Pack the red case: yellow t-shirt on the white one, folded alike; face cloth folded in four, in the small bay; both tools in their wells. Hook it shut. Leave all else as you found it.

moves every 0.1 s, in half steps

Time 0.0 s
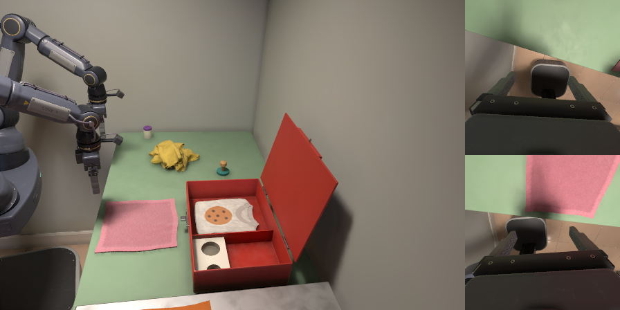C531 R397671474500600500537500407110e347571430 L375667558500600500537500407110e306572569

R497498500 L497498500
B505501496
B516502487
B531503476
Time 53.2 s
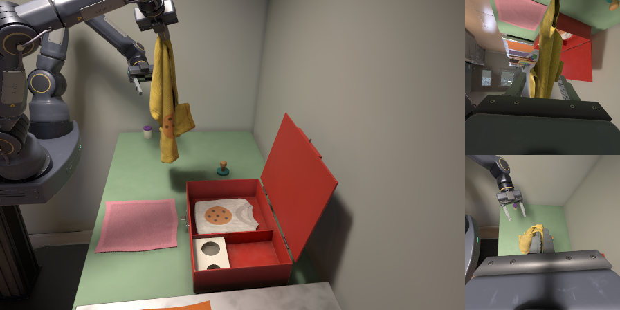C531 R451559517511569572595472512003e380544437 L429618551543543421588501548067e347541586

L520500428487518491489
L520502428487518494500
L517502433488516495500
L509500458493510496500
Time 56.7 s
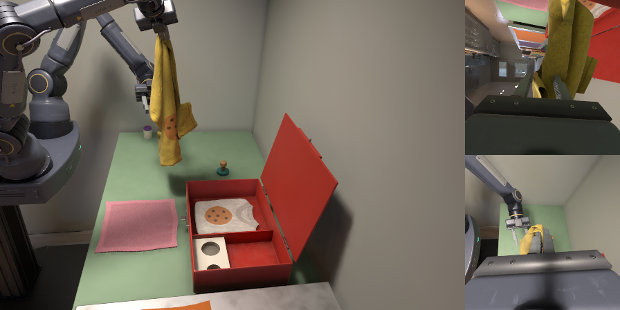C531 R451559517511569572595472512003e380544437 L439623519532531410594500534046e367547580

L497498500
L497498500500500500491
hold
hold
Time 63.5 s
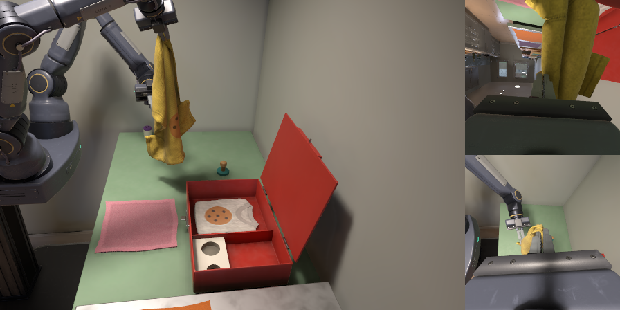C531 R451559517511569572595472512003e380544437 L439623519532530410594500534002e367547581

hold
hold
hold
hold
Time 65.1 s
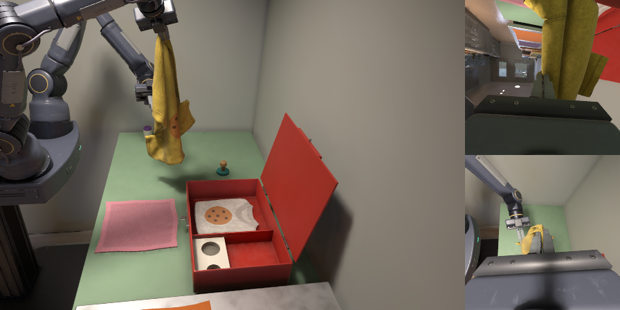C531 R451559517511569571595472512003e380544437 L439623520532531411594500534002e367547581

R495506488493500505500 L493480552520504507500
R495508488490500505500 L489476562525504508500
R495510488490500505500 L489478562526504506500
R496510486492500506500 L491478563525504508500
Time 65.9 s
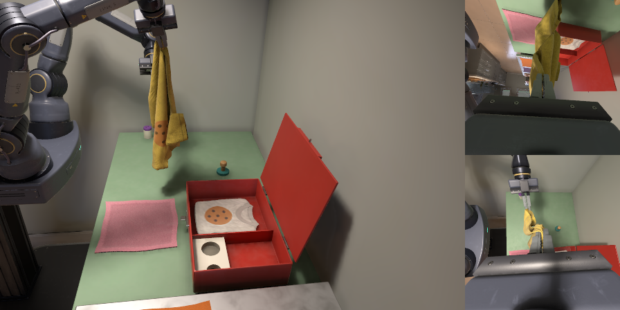C531 R449563513505579561597481515003e383545440 L436613545522562425596500528002e353541580

R492518501487502502500 L490468555523506507500
R492518501487500502500 L491470553522506505500
R492516501486500504500 L490470552522504505500
R492516501486500504500 L490470555523504507500
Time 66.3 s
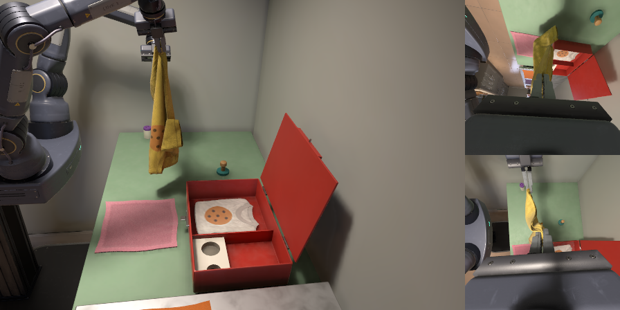C531 R448568513503585552598486516003e384545442 L434606558516577438597500524002e351540580

R492518501487500502500 L490468555523504507500
R488530508485500505500 L490460555525506505500
R483540517481500507500 L490450558529506506500
R482544521478502507500 L491446560532504506500
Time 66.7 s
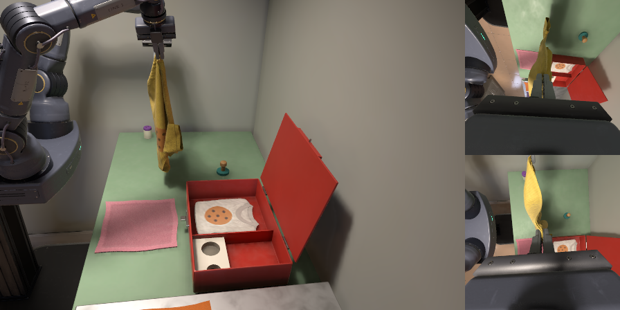C531 R446574515500590543598491518003e385545446 L433598569511587451598500521002e351540579

R482544521478502507500 L491446560532504506500
R482544518478502507500 L490448558529506506500
R483540517479502506500 L491450553527506505500
R490524512487500502500 L493466533519502503500
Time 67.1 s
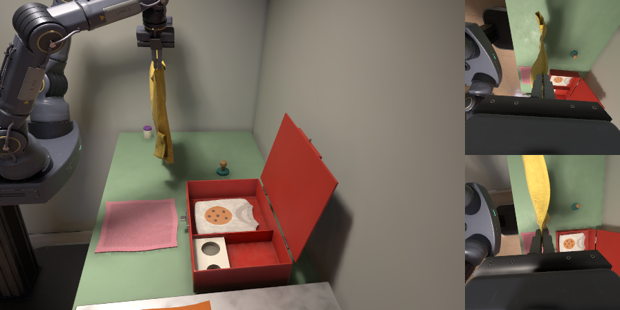C531 R443584520496596526599500517003e388546453 L431586583506596473598499517002e353540578

R495508503
hold
hold
L498500499
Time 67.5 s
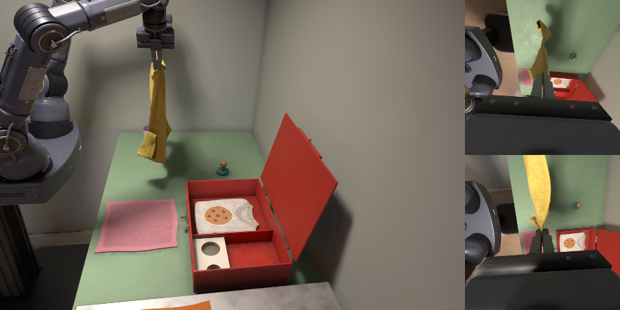C531 R442585520496597525599500517003e389546453 L431585583505597474598499518002e353540577

hold
hold
hold
hold
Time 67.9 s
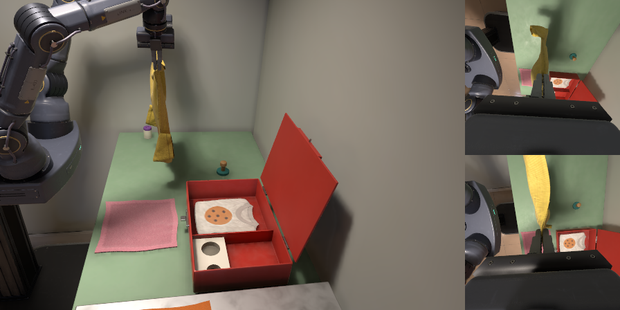C531 R443585520496597526599500517003e389546453 L431585584505596474598499518002e353540577

hold
hold
hold
hold
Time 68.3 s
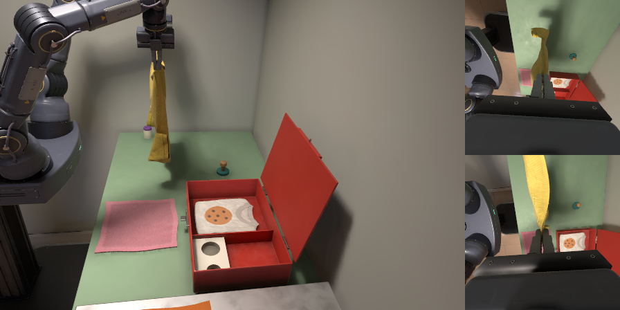C531 R443585520496597526599500517003e389546453 L431585584505596474598499518002e353540577

hold
hold
hold
hold
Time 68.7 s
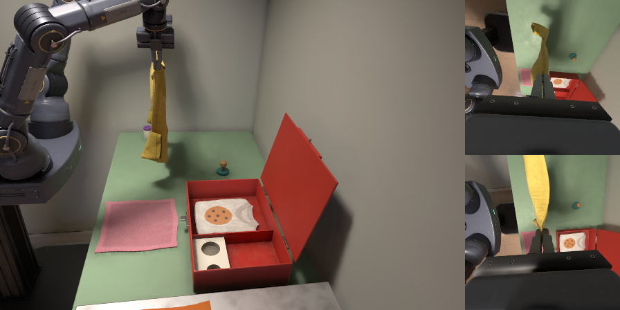C531 R443585520496597526599500517003e389546453 L431585584505596474598499518002e353540577

hold
hold
hold
hold
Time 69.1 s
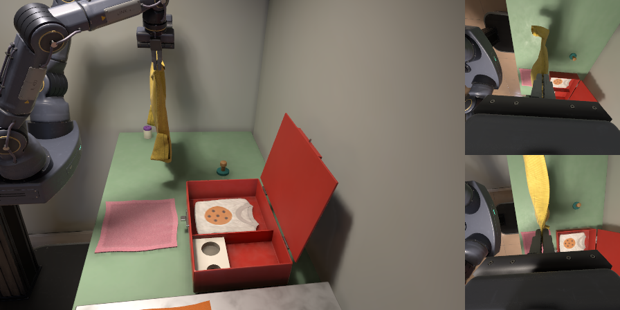C531 R443585520496597526599500517003e389546453 L431585584505596474598499518002e353540577

hold
hold
hold
hold
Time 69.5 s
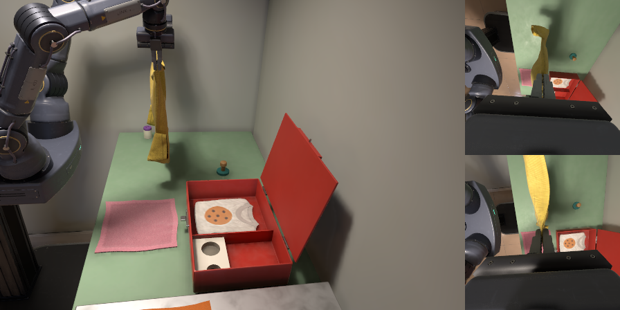C531 R443585520496597526599500517003e389546453 L431585584505596474598499518002e353540577

hold
hold
hold
hold
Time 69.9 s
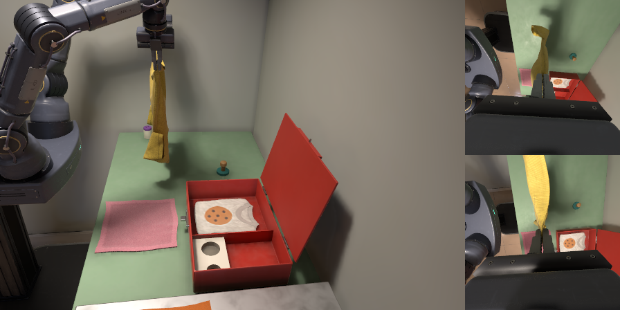C531 R443585520496597526599500517003e389546453 L431585584505596474598499518002e353540577

hold
hold
hold
hold
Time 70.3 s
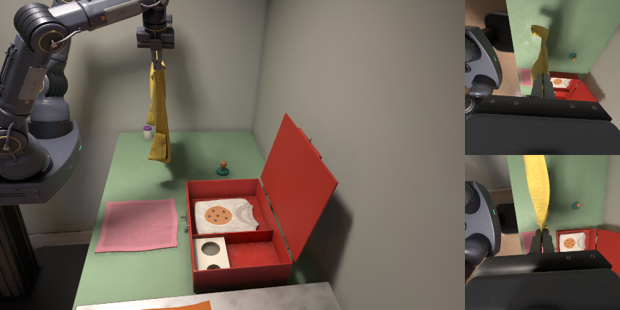C531 R443585520496597526599500517003e389546453 L431585584505596474598499518002e353540577

hold
hold
hold
hold
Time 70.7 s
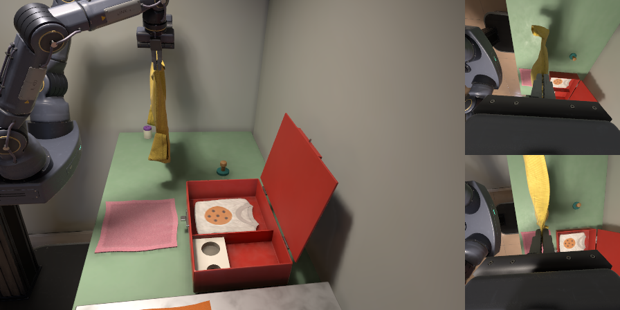C531 R443585520496597526599500517003e389546453 L431585584505596474598499518002e353540577

hold
hold
hold
hold
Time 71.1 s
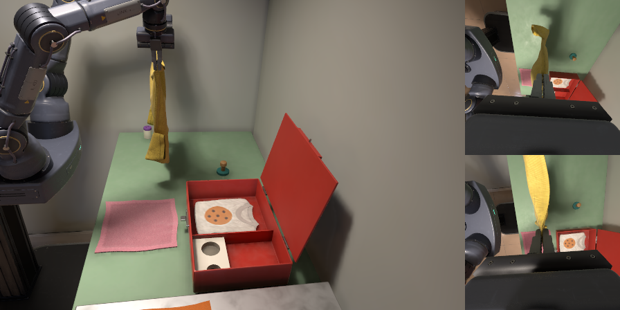C531 R443585520496597526599500517003e389546453 L431585584505596474598499518002e353540577

hold
hold
hold
hold
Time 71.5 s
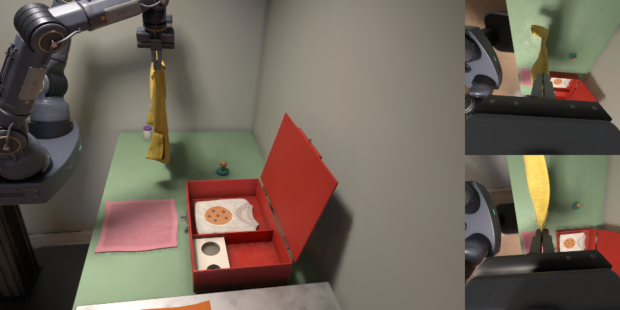C531 R443585520496597526599500517003e389546453 L431585584505596474598499518002e353540577

hold
hold
hold
hold
hold
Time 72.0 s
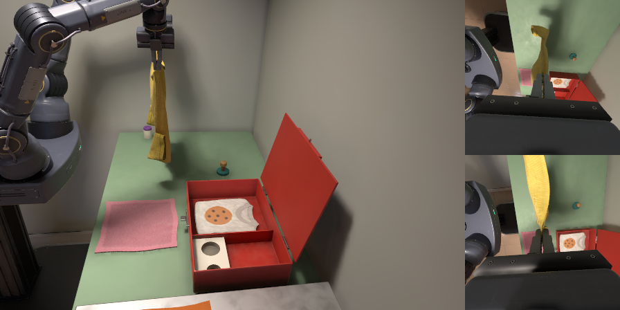C531 R443585520496597526599500517003e389546453 L431585584505596474598499518002e353540577

hold
hold
hold
hold
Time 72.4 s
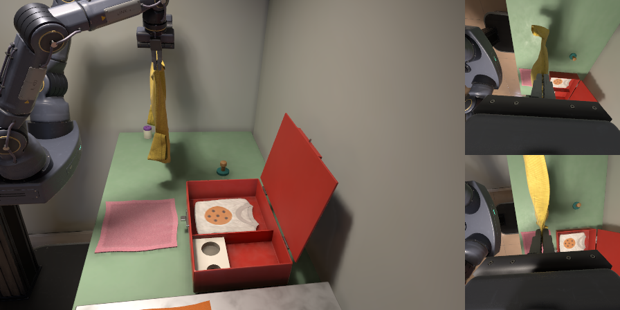C531 R443585520496597526599500517003e389546453 L431585584505596474598499518002e353540577

hold
hold
hold
hold
